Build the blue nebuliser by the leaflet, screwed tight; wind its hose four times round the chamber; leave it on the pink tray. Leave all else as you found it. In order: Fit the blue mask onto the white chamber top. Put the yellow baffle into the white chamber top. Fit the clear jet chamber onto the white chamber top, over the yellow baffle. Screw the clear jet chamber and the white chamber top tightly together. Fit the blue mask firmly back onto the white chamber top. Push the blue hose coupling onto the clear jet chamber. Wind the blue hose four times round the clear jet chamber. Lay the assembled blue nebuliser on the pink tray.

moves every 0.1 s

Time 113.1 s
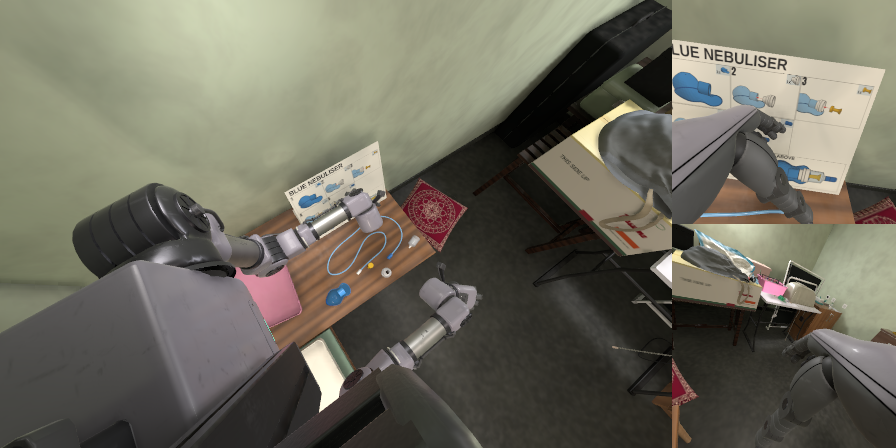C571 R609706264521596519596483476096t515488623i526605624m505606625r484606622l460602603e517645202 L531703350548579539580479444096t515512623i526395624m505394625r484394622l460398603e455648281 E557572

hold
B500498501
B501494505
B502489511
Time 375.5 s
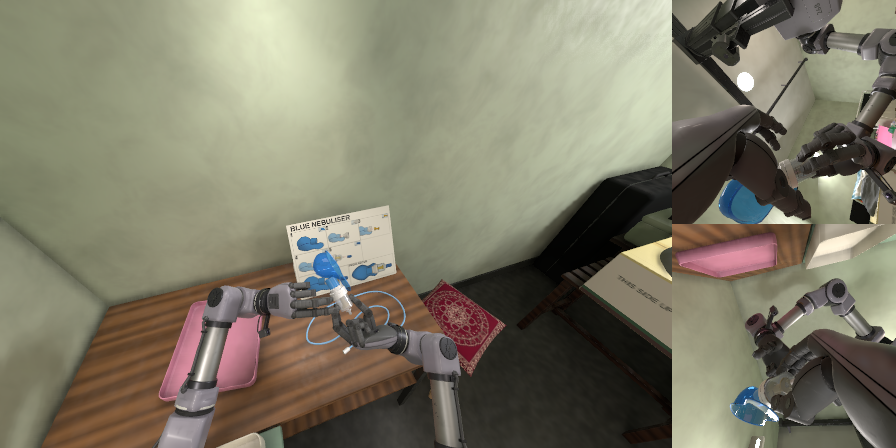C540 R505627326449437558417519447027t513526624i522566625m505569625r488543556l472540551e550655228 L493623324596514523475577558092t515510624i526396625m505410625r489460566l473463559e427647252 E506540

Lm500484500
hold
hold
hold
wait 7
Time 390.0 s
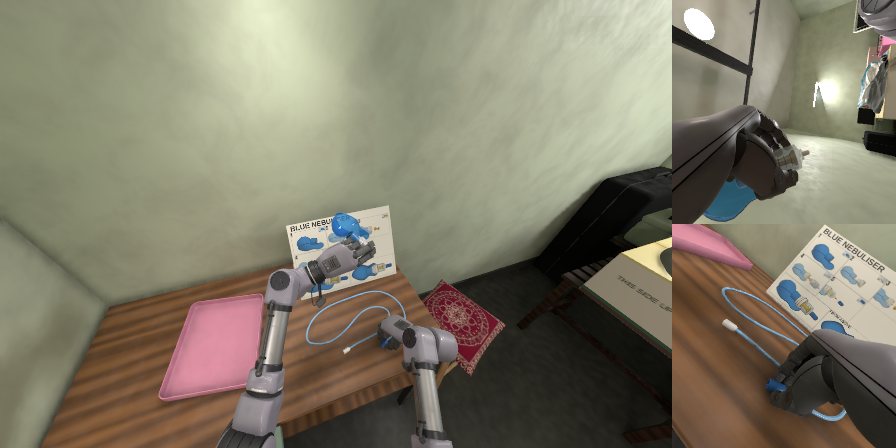C540 R540695332489599504443490582011t515530625i521556626m505556626r489540566l473537559e544652233 L520616361565518574440572536028t515473623i523429625m505430624r488457556l472460551e459641259 E506540

R500503499t501519494i499490496m500493496r500500498l500500499
Rt504535484i499482492m500486491r500500497l500500498
Rt506545475i498477488m500481488r500500497l500500497
Ri498475488m500480488r500500497
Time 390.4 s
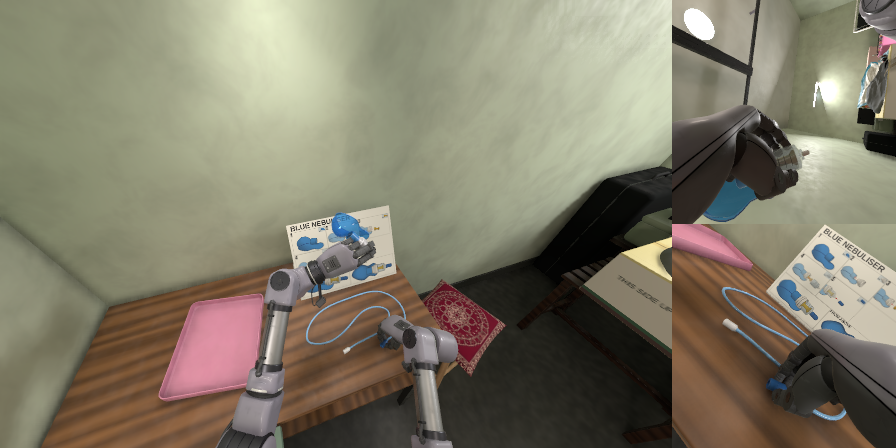C540 R540695332489599504443490582007t514534624i521555626m505555625r489540563l473537557e544652233 L520616361565518574440572536028t515473623i523429625m505430624r488457556l472460551e459641259 E506540

Rr500500497l500500498
Rt507543476m500479488r500500497l500500498
Ri498473487r500500497l500500498
R500500500
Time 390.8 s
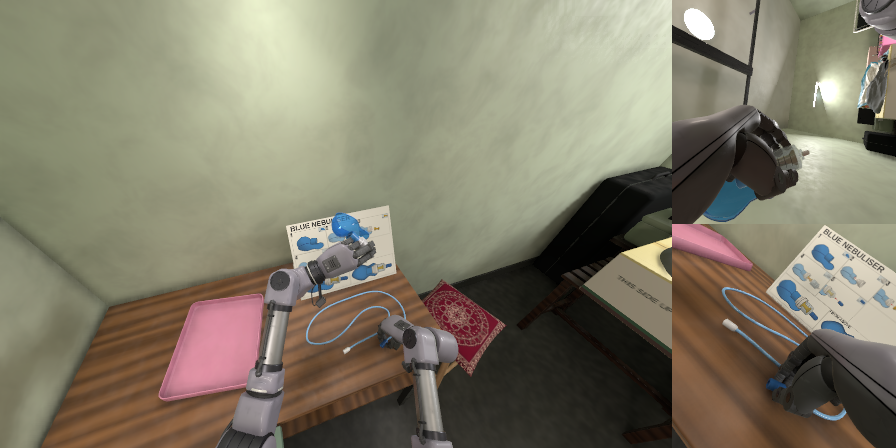C540 R540695332489599504443490582007t514534624i521555626m505556625r489540559l473537554e544652233 L520616361565518574440572536028t515473623i523429625m505430624r488457556l472460551e459641259 E506540

R500485500t507544476m500478487r500501497l500501498
R500469500500501501500
R500458503499503502500t506540479i498474488m500479488l500501498
R500458506498506504500t507544475i498472486m500477486r500501499
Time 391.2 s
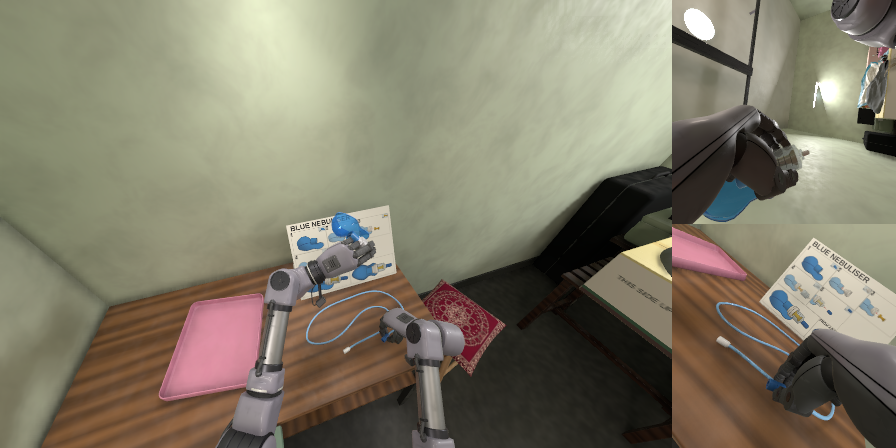C540 R540682332487599504446489583006t514534624i521555627m505556626r488541557l473538552e543652234 L520616361565518574440572536028t515473623i523429625m505430624r488457556l472460551e459641259 E506540

R501459512496513508500m500476486l500501499
R501461517494519513500t506538481i498475489m500479489r500501499l500501499
R502460522492523517500t505533486i498478491m500482491r500501499
R502461524492525519500t506538482i498476489m500480489r500501499l500501499
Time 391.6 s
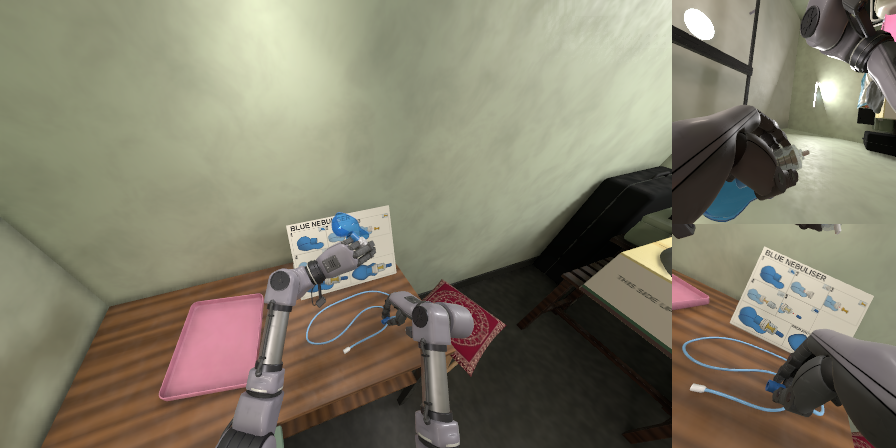C540 R539666339469595501472489596006t513533624i521554627m505555626r488542556l472539551e544648240 L520616361565518574440572536028t515473623i523429625m505430624r488457556l472460551e459641259 E506540

R503459525492527520500t507543478i498474488m500478487r500501500
R503460524492526521500t508545476i498473487m500477486
R503458524493526522500t507541480i498475489m500479488
R504458524493525522500t506536484i498478491m500481490r500500501l500500501
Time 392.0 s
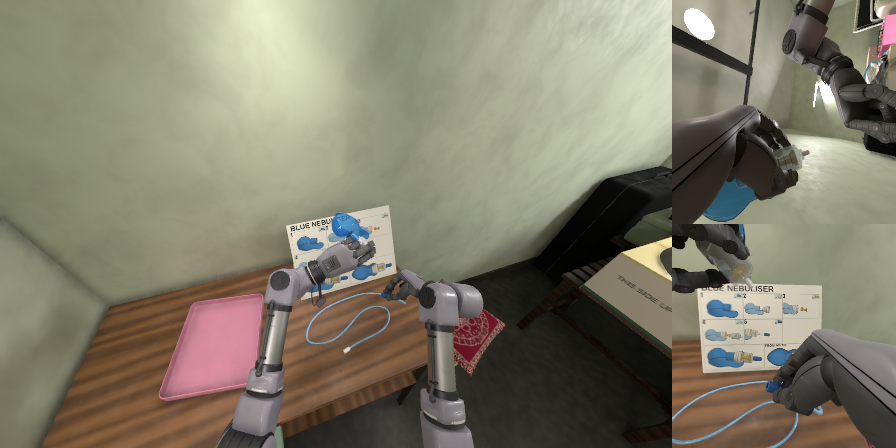C540 R540648350443582508511498599006t513533625i521553627m505555626r488543556l472540550e547643248 L520616361565518574440572536028t515473623i523429625m505430624r488457556l472460551e459641259 E506540

R502460521494523520500t505531487i498480492m500483491r500499502
R500463518495519518500t505527490i499484494m500486493l500499502
R495468514496514513500t505523493i499488495m500488494r500499502l500499502
R491474511498509508500t504517496i499491497m500491496r500499503l500499503
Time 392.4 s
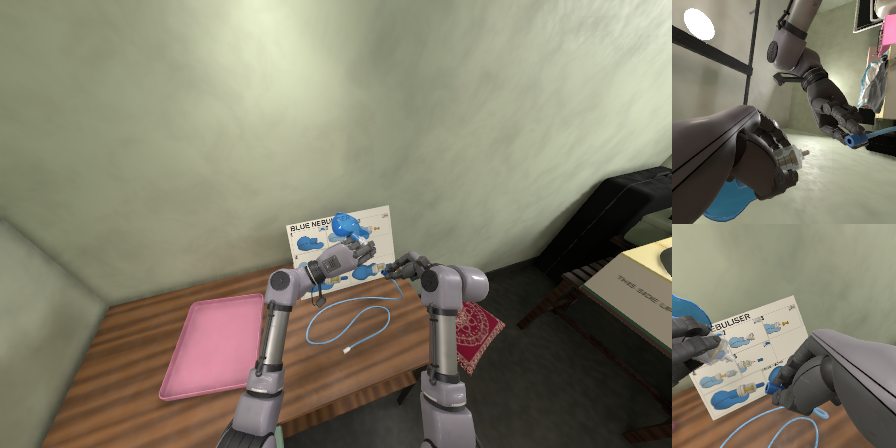C540 R539633357430569518534510594007t512530626i521551626m505554626r488542558l472539553e547637254 L520616361565518574440572536028t515473623i523429625m505430624r488457556l472460551e459641259 E506540

R486479508499504504500t503514497i499493498m500493497r500499503
R486483505t503516496r500499503l500499502
R490488503t503517496i499493498l500499502
Rt503518495i499492497m500493497
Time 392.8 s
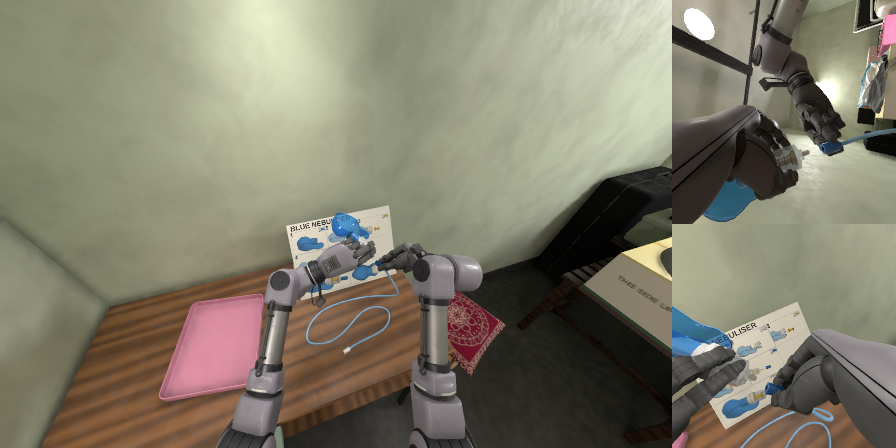C540 R534627359428567520536511593008t513529626i521552626m505554626r489541561l473538556e543634257 L520616361565518574440572536028t515473623i523429625m505430624r488457556l472460551e459641259 E506540

Rt503519495
Rt503520494i499490496m500492496
Rt503521494m500491496l500500499
Rt503522493i499489496r500500499
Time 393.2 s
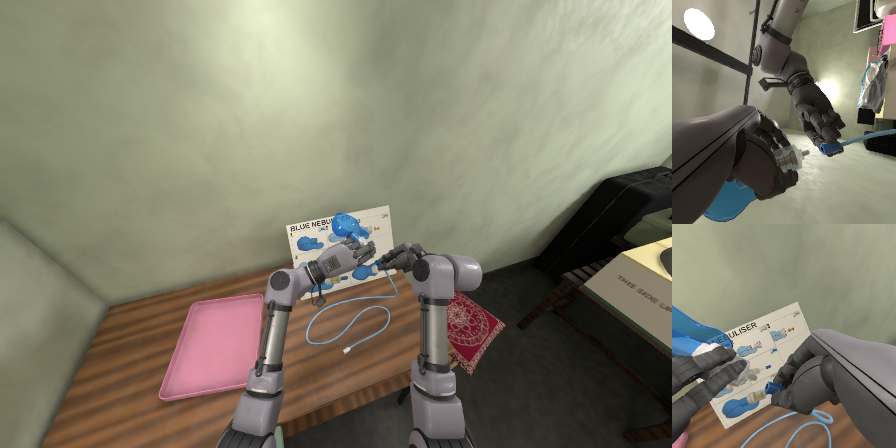C540 R534627359428567520536511593008t513530626i521552626m505554627r489541562l473538556e542634257 L520616361565518574440572536028t515473623i523429625m505430624r488457556l472460551e459641259 E506540

R500499500500501501500t504523493i499488496m500490495l500501499
R499497500498503502500t504524492
R497494501496504502500t504525492i499487495m500489494r500501499l500501499
R496493501496504503500t503521494i499490496m500491495
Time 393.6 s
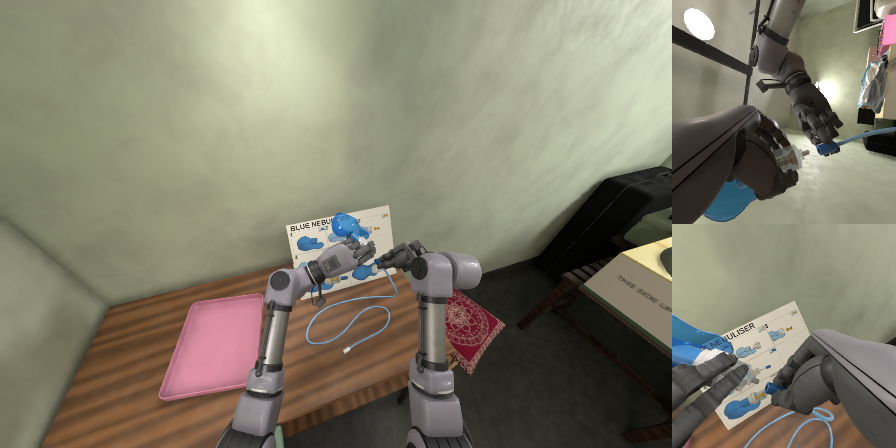C540 R533625359427566520539515591007t513530626i521551626m505553626r488541560l473539555e541633258 L520616361565518574440572536028t515473623i523429625m505430624r488457556l472460551e459641259 E506540

R497494501497504503500t503516496i499493498m500494497
R499497500t503516496r500499501l500499501
R500499500499501500500
R500500500
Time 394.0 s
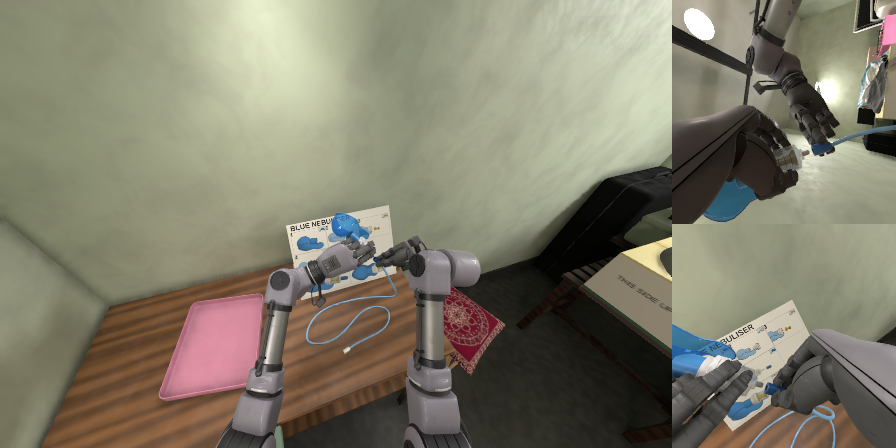C540 R533624359427565521541518589008t513529626i521551626m505553626r489541561l473538555e540632259 L520616361565518574440572536028t515473623i523429625m505430624r488457556l472460551e459641259 E506540

hold
hold
R499497501499500498500r500500501l500500501
R498495501498501497500
R498495501498501497500
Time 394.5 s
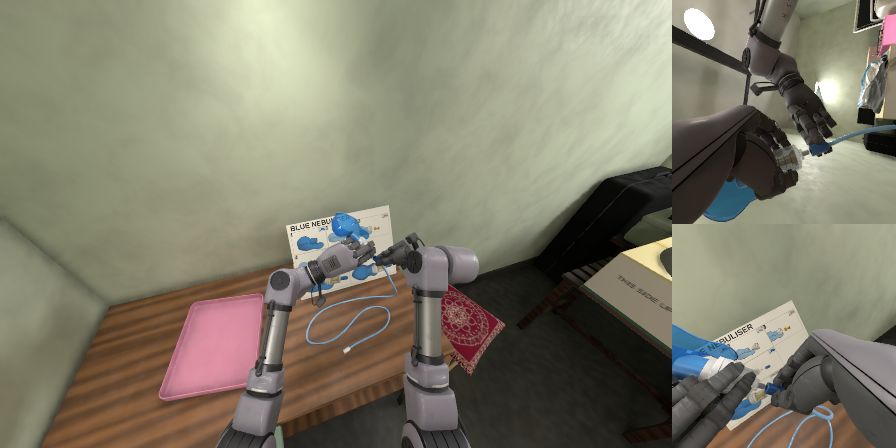C540 R532623359429567520543518589008t513529626i521551626m505553626r489541562l473538556e539630260 L520616361565518574440572536028t515473623i523429625m505430624r488457556l472460551e459641259 E506540

hold
L500500500
hold
hold
R499501501
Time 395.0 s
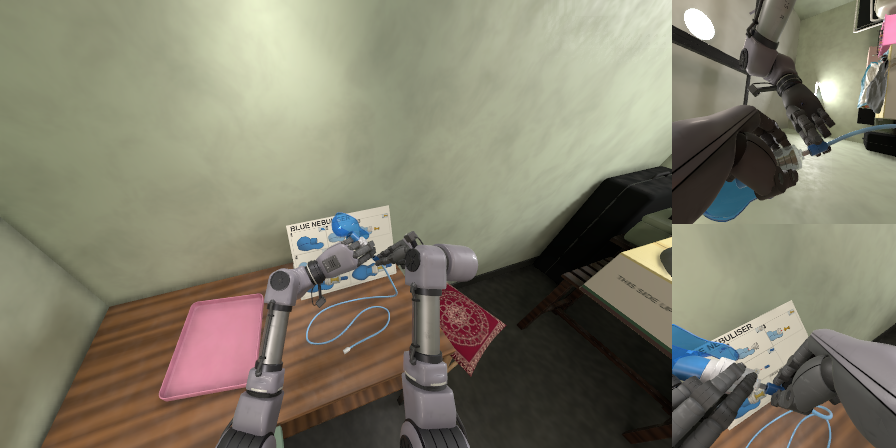C540 R532623359429568520543519588008t513529626i521551626m505553626r489541562l473538556e539630260 L519616361565518574440572536028t515473623i523429625m505430624r488457556l472460551e459641259 E506540

hold
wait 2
R499499500
hold
R498498501
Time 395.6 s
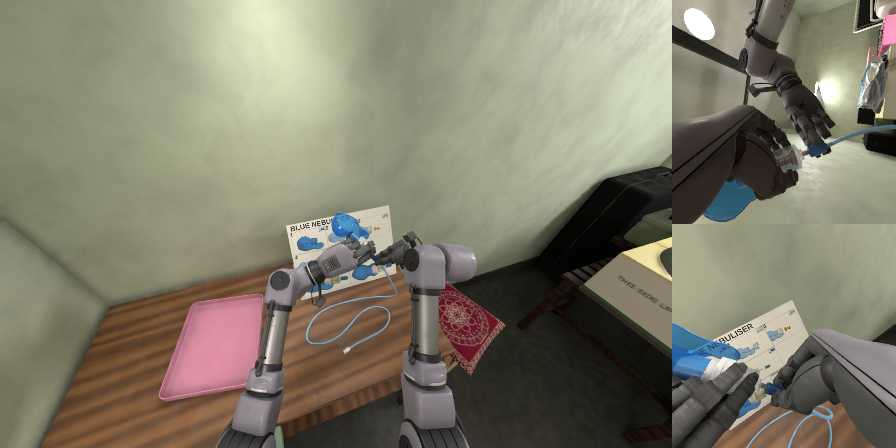C540 R532623360429568520543519588008t513529626i521551626m505553626r489541562l473538556e538629260 L519616361565518574440572536028t515473623i523429625m505430624r488457556l472460551e459641259 E506540

R498498501
hold
Rr500500501
hold
hold
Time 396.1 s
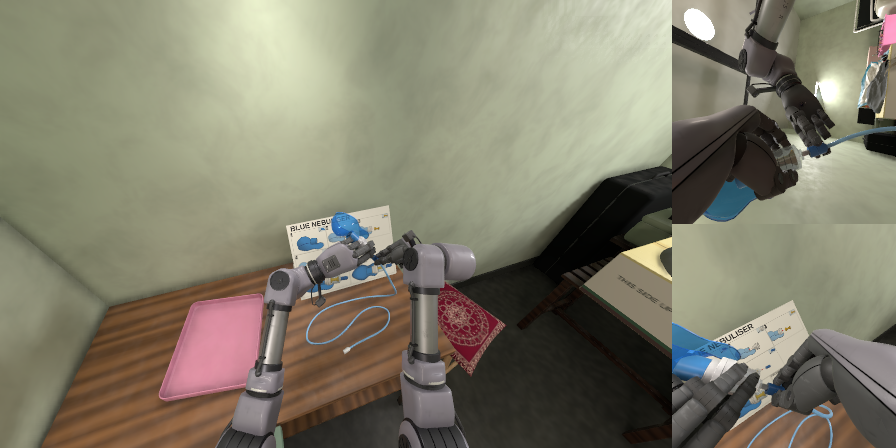C540 R531623360429568520543519588008t512530626i521551626m505554626r489541563l473538556e538629260 L519616361565518574440572536028t515473623i523430625m505430624r488457556l472460551e459641259 E506540

R500499500
R501499500l500500501
hold
hold
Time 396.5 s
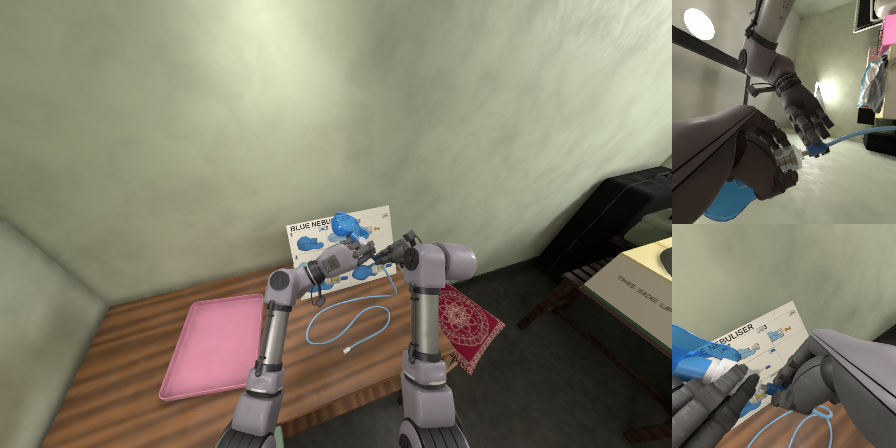C540 R531623360429568520543518588008t512530626i521551626m505554626r489541563l473538557e538629260 L519616361565518574440572536028t515473623i523429625m505430624r488457556l472460551e459641259 E506540

hold
R500499501
hold
R499499500
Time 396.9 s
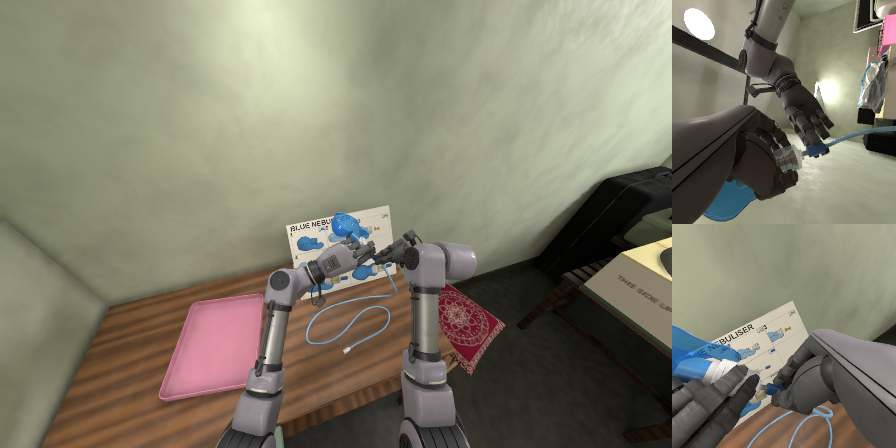C540 R532622360429568520543519588008t512530626i521551626m505554626r489541563l473538557e538629260 L519616361565518574440572536028t515473623i523429625m505430624r488457556l472460551e459641259 E506540

R499499500
hold
hold
hold
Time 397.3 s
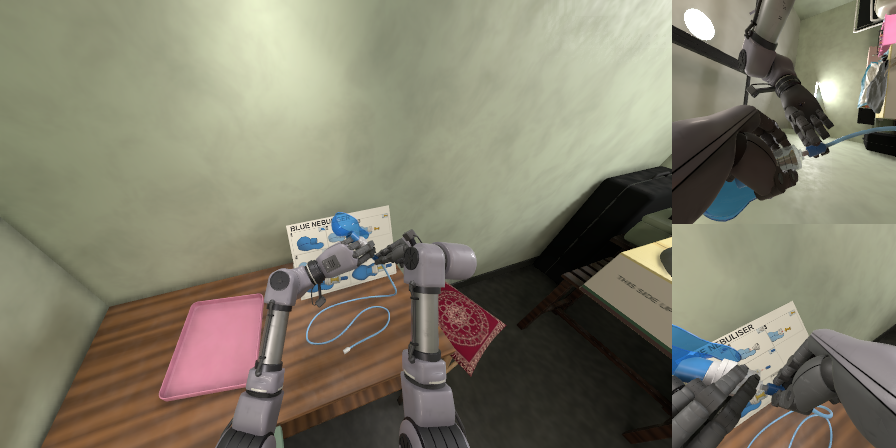C540 R531622360429568520543519588008t512530626i521551626m505554626r489541563l473538557e538629260 L519616361565518574440572536028t515473623i523430625m505430624r488457556l472460551e459641259 E506540

hold
R498499500
R497498501
R497497501 L501501500
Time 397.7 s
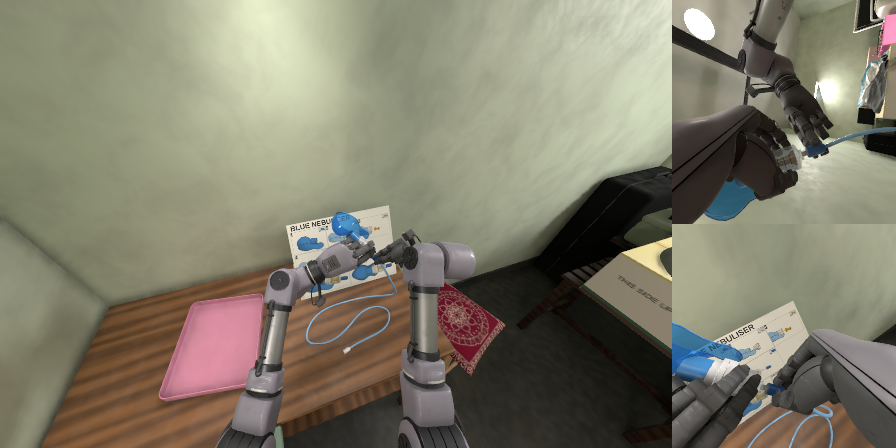C540 R531622360429568520543519588008t512530626i521551626m505554627r489541563l473538557e538629261 L519616361565518574440572536028t514473623i523430625m505430624r488457556l472460551e459641259 E506540

R497496501 L502502500
R497496501
L503503499
R497497501t504518495i499492497m500492496
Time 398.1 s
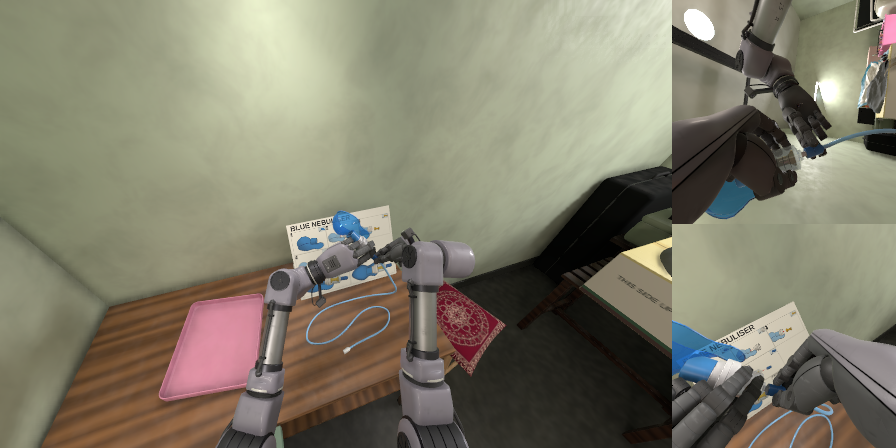C540 R531622360430568520543519588008t511530626i521551626m505555627r489541563l473538557e538628261 L520616361565517574440572536028t513473623i523430625m505430624r488457556l472460551e459641259 E506540

hold
Rt505520495i499491497m500491496r500500499l500500499
Rt505516496i499494498m500492497
R498497500500501501500
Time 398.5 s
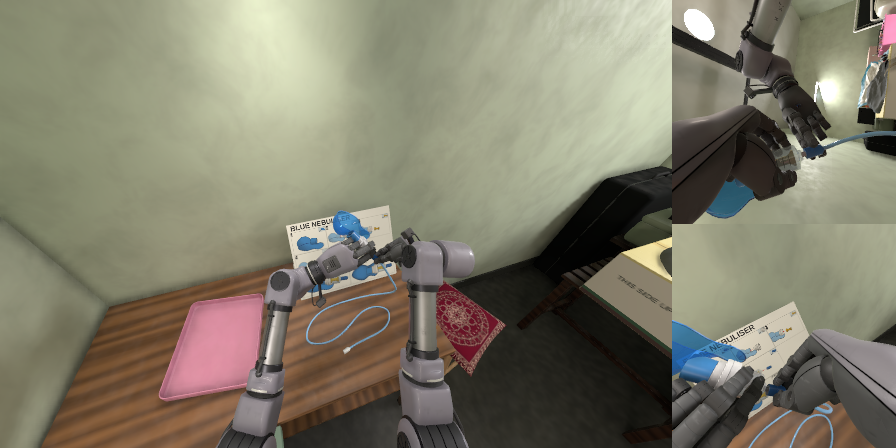C540 R530621360430568520543519588008t511530626i521551626m505555627r489541562l473538556e538628261 L520616361565517574440572536028t513473623i523430625m505430624r488457556l472460551e459641259 E506540

R498498500499502504500 L502503500
R497499500498504507500
R497499500497505508500t505518495i499492497m500491495
R497498499497504507500 L503504499t509462482i498522492m500520492
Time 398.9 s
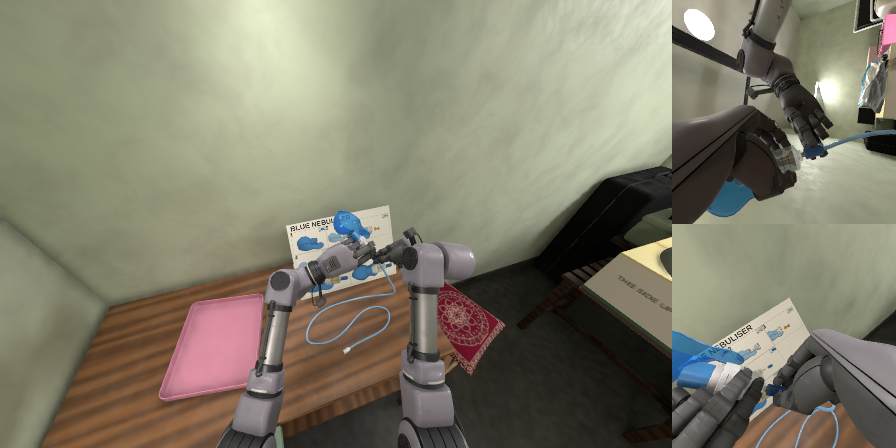C540 R530622360426563522546525585007t510531625i521551626m505555627r489541562l473538556e538629260 L520616361565517574440572536028t513473623i523430625m505430625r488457556l472460551e459641259 E506540

R496497500498503506500t506520495i499491497m500490495
R496497500499503505500t506521494i499490496m500489495 L504505499
R496496500499502504500
Rt506516496i499493498m500490496
